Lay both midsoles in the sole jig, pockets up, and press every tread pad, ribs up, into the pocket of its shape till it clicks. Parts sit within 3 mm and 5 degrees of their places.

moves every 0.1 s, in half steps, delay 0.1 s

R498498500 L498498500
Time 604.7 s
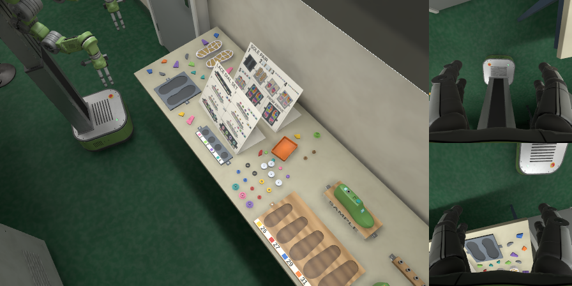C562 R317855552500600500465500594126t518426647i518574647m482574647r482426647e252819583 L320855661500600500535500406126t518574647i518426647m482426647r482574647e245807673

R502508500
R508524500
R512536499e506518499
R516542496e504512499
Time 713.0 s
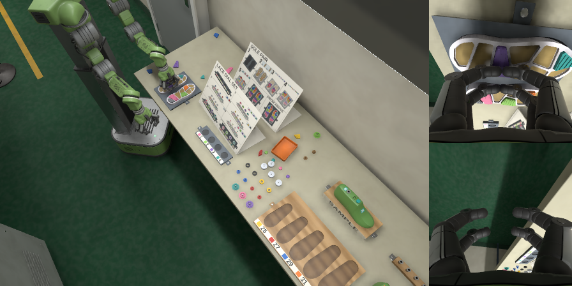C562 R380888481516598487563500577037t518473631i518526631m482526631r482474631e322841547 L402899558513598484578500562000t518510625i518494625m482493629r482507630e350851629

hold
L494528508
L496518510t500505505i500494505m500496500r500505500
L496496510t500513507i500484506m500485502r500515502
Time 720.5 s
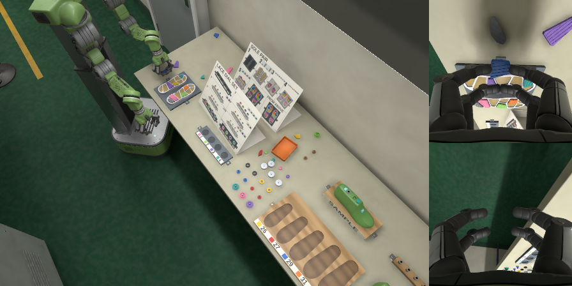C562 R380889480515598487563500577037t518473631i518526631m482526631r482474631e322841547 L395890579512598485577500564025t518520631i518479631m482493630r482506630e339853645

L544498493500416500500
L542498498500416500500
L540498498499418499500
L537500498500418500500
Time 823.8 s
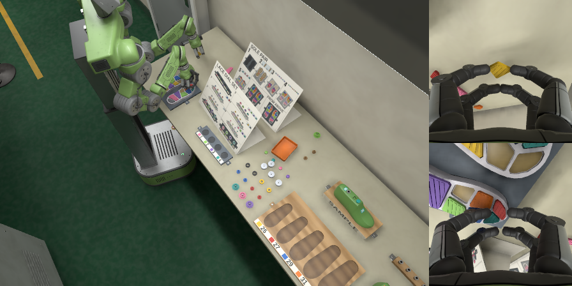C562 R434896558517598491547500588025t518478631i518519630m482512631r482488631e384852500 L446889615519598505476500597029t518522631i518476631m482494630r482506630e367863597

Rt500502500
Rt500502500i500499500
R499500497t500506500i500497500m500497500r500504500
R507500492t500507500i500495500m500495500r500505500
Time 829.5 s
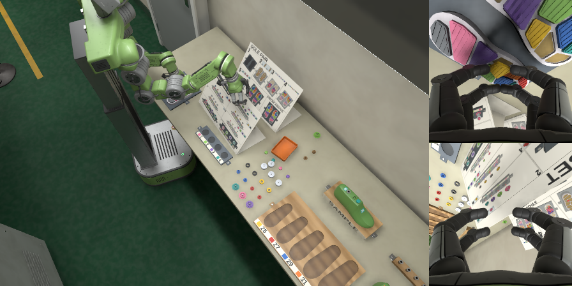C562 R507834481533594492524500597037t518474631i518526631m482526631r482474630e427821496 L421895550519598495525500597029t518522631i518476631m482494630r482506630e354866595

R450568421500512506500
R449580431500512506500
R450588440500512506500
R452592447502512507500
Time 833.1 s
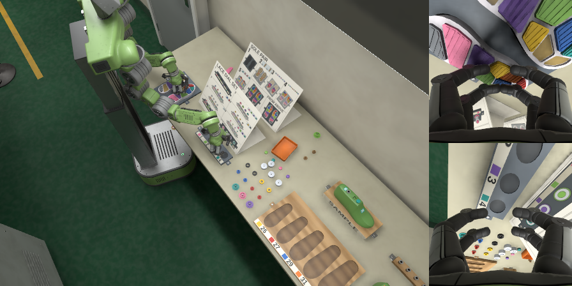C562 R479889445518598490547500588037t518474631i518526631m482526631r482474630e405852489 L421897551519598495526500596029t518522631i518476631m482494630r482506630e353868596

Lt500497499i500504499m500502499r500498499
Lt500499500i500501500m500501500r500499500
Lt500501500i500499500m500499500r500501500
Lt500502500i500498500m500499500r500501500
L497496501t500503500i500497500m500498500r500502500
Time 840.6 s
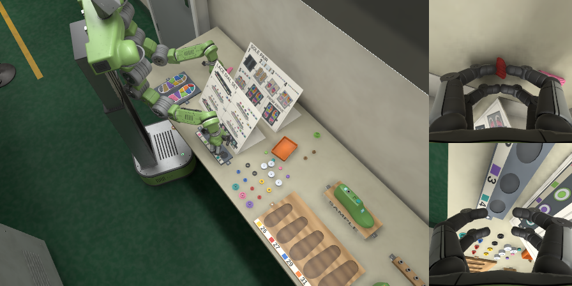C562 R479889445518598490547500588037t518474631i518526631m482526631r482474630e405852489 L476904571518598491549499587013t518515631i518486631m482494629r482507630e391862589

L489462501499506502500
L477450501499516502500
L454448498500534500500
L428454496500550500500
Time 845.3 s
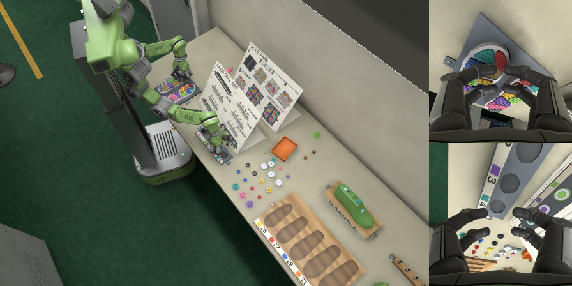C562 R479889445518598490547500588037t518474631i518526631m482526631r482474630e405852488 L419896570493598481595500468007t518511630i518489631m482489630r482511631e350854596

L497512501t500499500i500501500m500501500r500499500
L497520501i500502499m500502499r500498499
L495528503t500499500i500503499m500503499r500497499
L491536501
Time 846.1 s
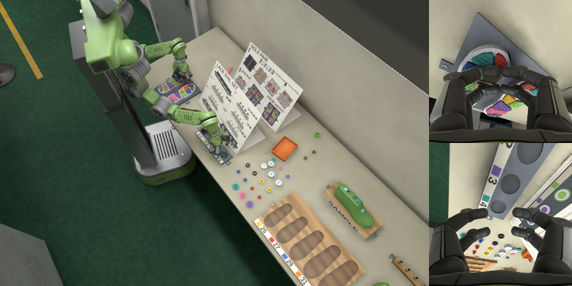C562 R478888445518598490547500588037t518474631i518526631m482526631r482474630e405852489 L419899569496598483595499468000t518507624i518493624m482493629r482507629e349856596

hold
hold
L492526506t500503505i500498505m500499500r500501500
L492514506t500510506i500491506m500491501r500509501
L492494504t500517508i500482507m500483502r500517502
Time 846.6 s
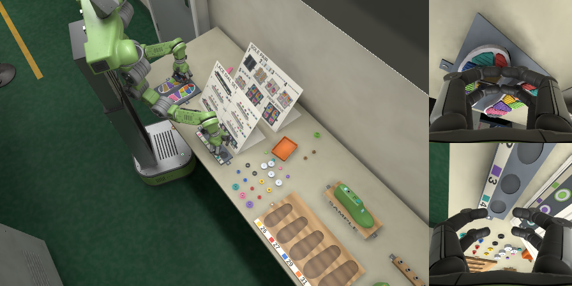C562 R478889445518598490547500588037t518474631i518526631m482526631r482474630e405852489 L419899569495598483595499468000t518508625i518494624m482492629r482508629e349856596

L496472505t500518505i500479506m500482501r500518501
L507458504t500518504i500480504
L521456507498502499500t500508501i500491501
L547470511500508500500t500502500i500497500r500503500
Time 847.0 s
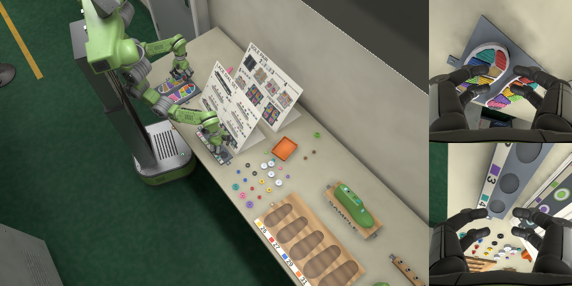C562 R479888445518598490547500588037t518474631i518526631m482526631r482474630e405852488 L420893570493598481595500468040t518528631i518473631m482474630r482526630e350853596

L572486517500510500500i500501500
L595496524500512500500i500501500
L609498528498514499500t500499500
L615498528499516497500
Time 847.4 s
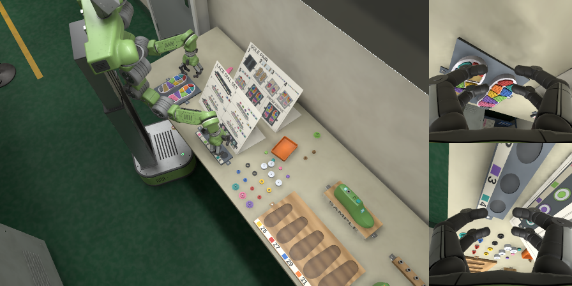C562 R479888445518598490547500588037t518474631i518526631m482526631r482474630e405852489 L440890575491598482591501459040t518528630i518472631m482473630r482528630e371847593

L617498529501516498500
L617498529501516498500
Re500502500 L617498529501516496500e612462504
L614500530499516496500
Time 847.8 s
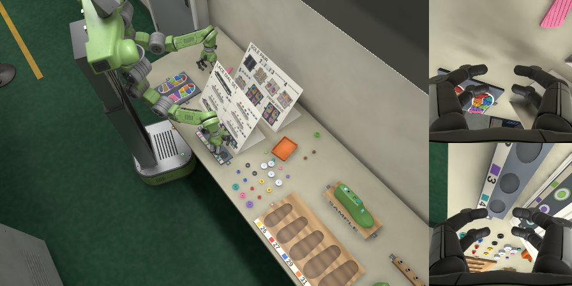C562 R479889445518598490547500588037t518474631i518526631m482526631r482474630e405852489 L465890581488598483585502448040t518528631i518472631m482473630r482528630e396840594

L609504528499514496500
L591512523501512496500
L570520518501508496500
L541526511501504496500
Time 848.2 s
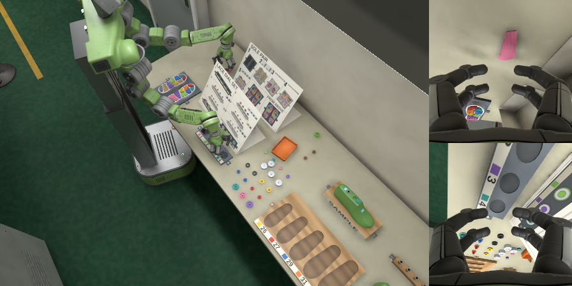C562 R479889445518598490547500588037t518474631i518526631m482526631r482474630e405852489 L484892586486598484580502441040t518528631i518472631m482473630r482528630e413833595

L517526505499502496500
L504520501
L500512500
hold
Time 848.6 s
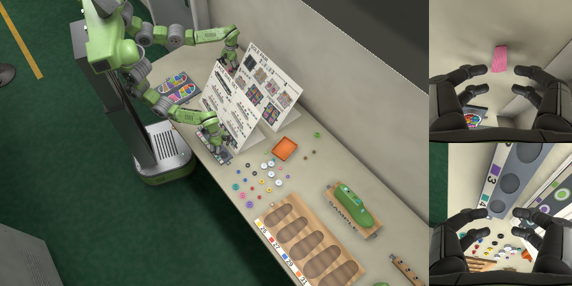C562 R478888445518598490547500588037t518474631i518526631m482526631r482474630e405852489 L488897587487598484580501439040t518528631i518472631m482473630r482528630e419832596

hold
hold
L494512500501506498500t500495500i500505500m500505500r500495500
L491524501501510498500
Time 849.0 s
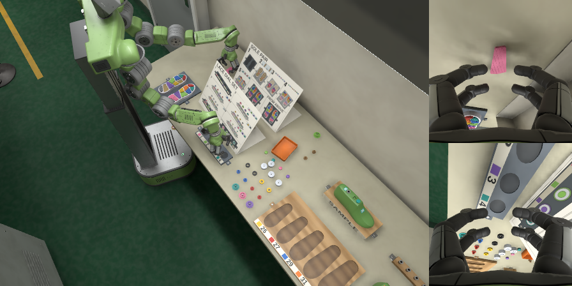C562 R479889445518598490547500588037t518474631i518526631m482526631r482474630e405852489 L488898587488598484579500439039t518528631i518472631m482473630r482528630e418833596

L491528501500508500500i500505500r500495500
L494522500500504500500t500498500i500505500m500505500r500495500
L496514501t500498500i500505500r500495500
L496508501t500498500i500505500m500505500r500495500
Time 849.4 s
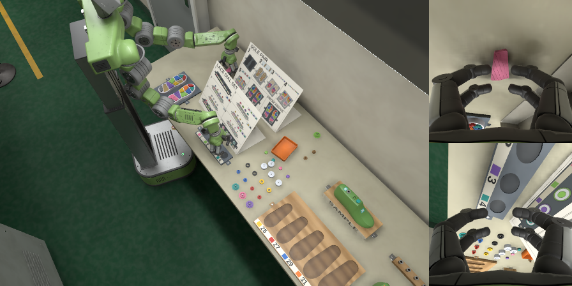C562 R479889445518598490547500588037t518474631i518526631m482526631r482474630e405852489 L487903586487598485576500435028t518523631i518479631m482479630r482521630e418835595

Lt500497500i500505500m500505500r500495500
Lt500496500i500500501m500504500r500495500
Lt500501500i500499500m500505500r500495500
Lm500505500r500495500
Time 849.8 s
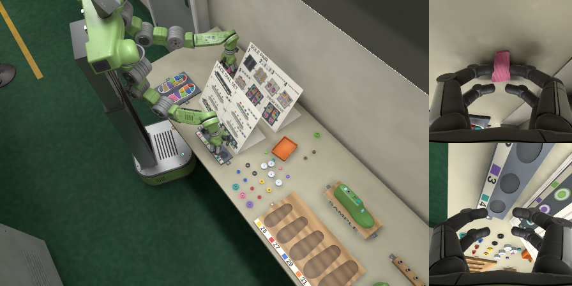C562 R479889445518598490547500588037t518474631i518526631m482526631r482474630e405852489 L487904586487598485576500435022t518520631i518482631m482484630r482515630e418836595

Lr500495500
Lm500505500r500495500
Lm500505500r500495500
Lm500505500r500495500
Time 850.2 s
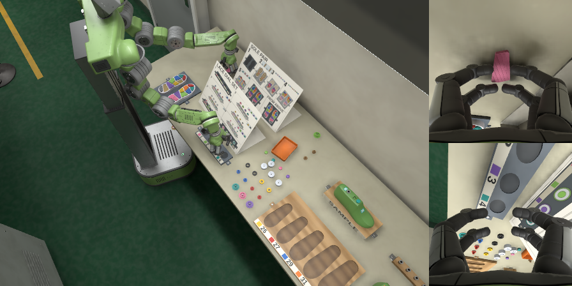C562 R479889445518598490547500588037t518474631i518526631m482526631r482474630e405852489 L487904586487598485576500435024t518522631i518481630m482490630r482509631e418836595

Lm500505500r500495500
Lt500496499i500502499m500501499r500499499
Lt500493499i500505499m500503498r500497498
Lt500494499i500505499
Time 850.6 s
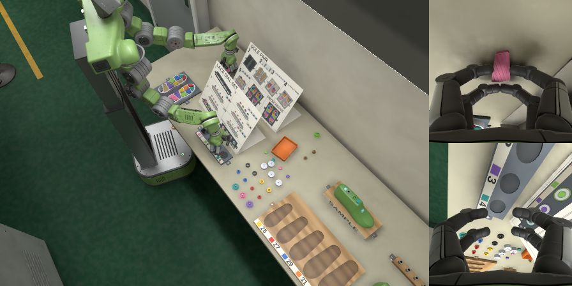C562 R479889445518598490547500588037t518474631i518526631m482526631r482474630e405852489 L487904586487598485576500435022t518520630i518482630m482493630r482506631e418836595

Li500505498r500496498
hold
hold
L497492501
L496480501
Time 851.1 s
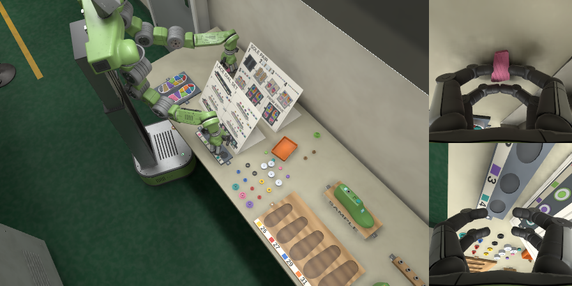C562 R479889445518598490547500588037t518474631i518526631m482526631r482474630e405852489 L487903586487598485576500435021t518519631i518481631m482493630r482506630e418835595

L486460498500498500500
L473448493500494500500i500505498r500498499
L449446484500486500500
L424454474500478500500
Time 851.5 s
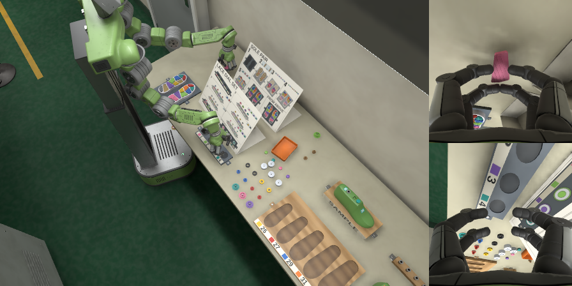C562 R479889445518598490547500588037t518474631i518526631m482526631r482474630e405852489 L482894585489598484580500439021t518518631i518482631m482493630r482506630e411836595

L402472466499470502500r500497498
L388488462499466502500
L382496460499464502500
L382500460499464502500
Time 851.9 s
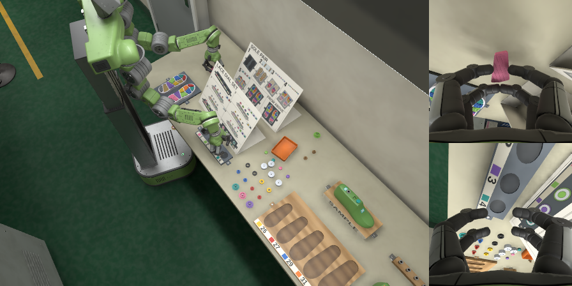C562 R478889445518598490547500588037t518474631i518526631m482526631r482474630e405852488 L462890578493598483590499457021t518518631i518482631m482493630r482506630e394842593

L382502460499464504500
L382502462499464504500
L382500462499464504500
L382500462499462502500
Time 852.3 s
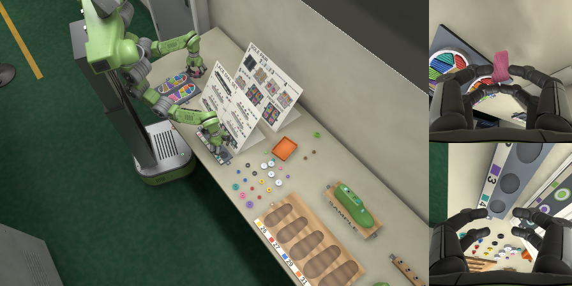C562 R479889445518598490547500588037t518474631i518526631m482526631r482474630e405852488 L438890569498598481599499483021t518518631i518482631m482493630r482506630e369850593

L382502462499462502500
L382502462499464504500
L384502463499466504500
L389504467499466502500
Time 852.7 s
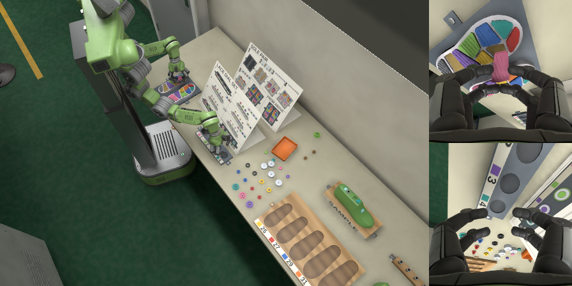C562 R478889445518598490547500588037t518474631i518526631m482526631r482474630e405852488 L410890560504598481599499513021t518518631i518482631m482493630r482506630e342856600

L404510473497470501500
L423516479497476503500
L452520487499486504500
L477522493499494502500e495514517
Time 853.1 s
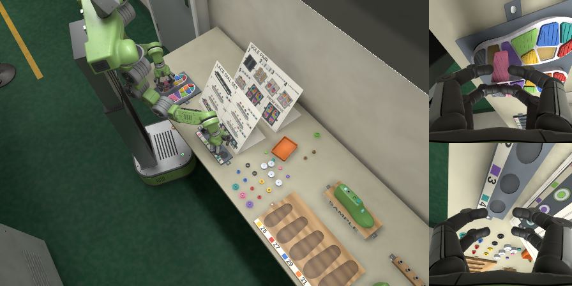C562 R478888445518598490547500588037t518474631i518526631m482526631r482474630e405852488 L395892556506598481595499530021t518518631i518482631m482493630r482506630e334859609

L490518497
L496512499
hold
hold
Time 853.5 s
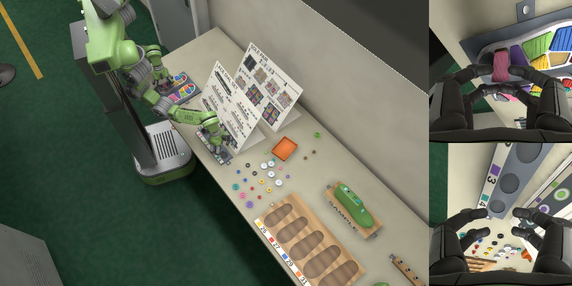C562 R479888445518598490547500588037t518474631i518526631m482526631r482474630e405853488 L394895555506598481595500531021t518518631i518482631m482493630r482506630e333861612

hold
L497504501
L497506503
L497508503500498500500
L499508502
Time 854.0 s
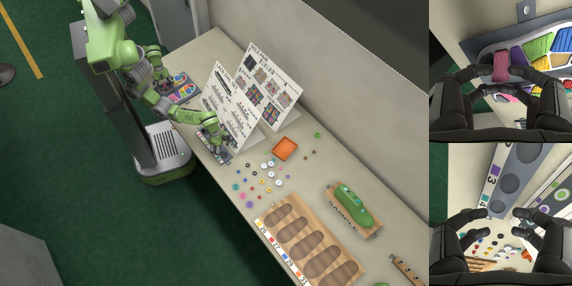C562 R478889445518598490547500588037t518474631i518526631m482526631r482474630e405853488 L393896555506598481595500531021t518518631i518482631m482493630r482506630e333861612

L500504500
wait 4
L500502500
hold
hold
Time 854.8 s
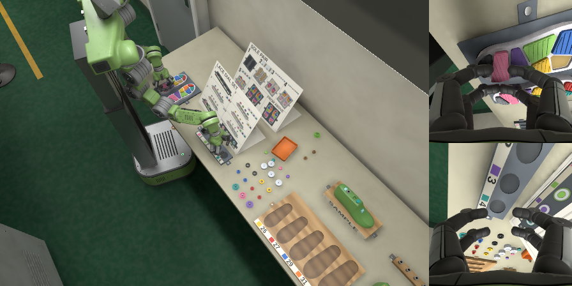C562 R478888445518598490547500588037t518474631i518526631m482526631r482474630e405853488 L394897555506598481595500532021t518518631i518481631m482493630r482506630e333861612

L498500499
hold
hold
L499500502
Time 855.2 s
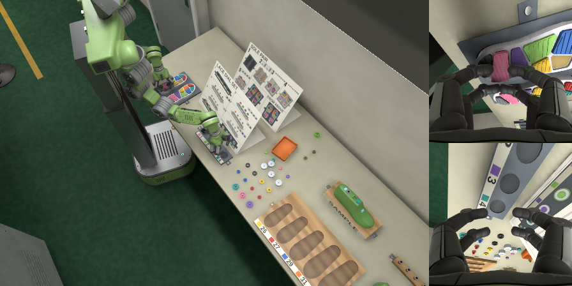C562 R478889445518598490547500588037t518474631i518526631m482526631r482474630e405853488 L393897555506598481595500532021t518518631i518481631m482493630r482506630e333861612

L497500501
L498500499
hold
hold
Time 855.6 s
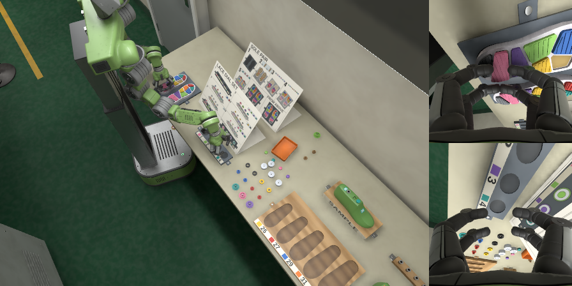C562 R478888445518598490547500588037t518474631i518526631m482526631r482474630e405853488 L393897555506598481595500532021t518518631i518482631m482493630r482506630e333861612

Lt500498499i500503499m500502499r500498499
Lt500499500i500501500m500501500r500499500
L499502502t500501500i500499500m500499500r500501500
Lt500502500i500498500m500498500r500501500
Lt500503500i500497500m500498500r500502500
Lt500504500i500496500m500497499r500503499
Lt500507501i500492501m500492500r500509500
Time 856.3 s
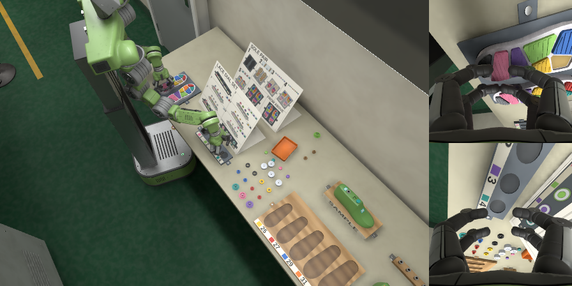C562 R478889445518598490547500588037t518474631i518526631m482526631r482474630e405853488 L393897555506598481595500532022t518519630i518481630m482491630r482507631e333861612

Lt500509502i500489500m500487500r500515500
Lt500509502i500489501m500488501
Li500491500
Lt500505501
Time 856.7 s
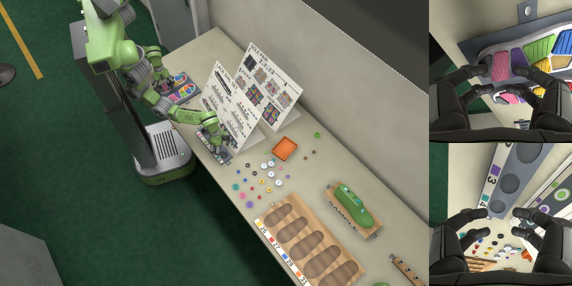C562 R478888445518598490547500588037t518474631i518526631m482526631r482474630e405853488 L393897555506598481595500532040t518527630i518471630m482479630r482521630e333861612

Lt500503500
Lt500502501i500499501
Lt500500501i500500501
Li500501501
Lt500499501i500502501
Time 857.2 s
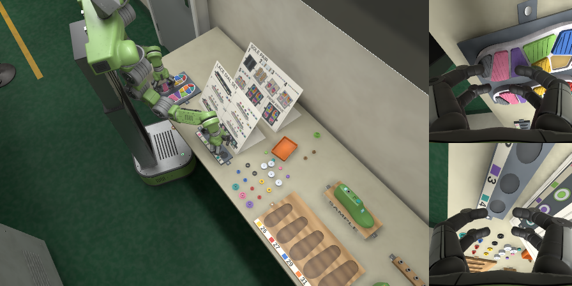C562 R478888445518598490547500588037t518474631i518526631m482526631r482474630e405853488 L394897555506598481595500532045t518529631i518468630m482477631r482523630e333861612

Lt500498500
Li500503501
Lt500497500i500503501
Li500504501
hold
Li500504501
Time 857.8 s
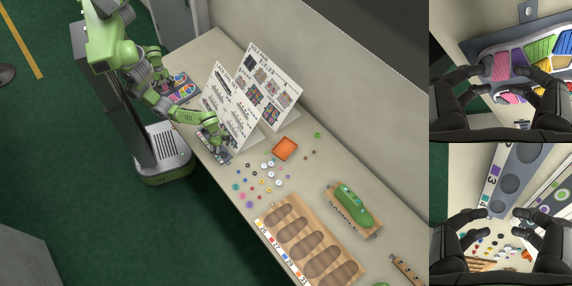C562 R478888445518598490547500588037t518474631i518526631m482526631r482474630e405853488 L393897555506598481595500532039t518526631i518470630m482477631r482523630e333861612

hold
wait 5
L502500501
L502496501
L500492500i500501501
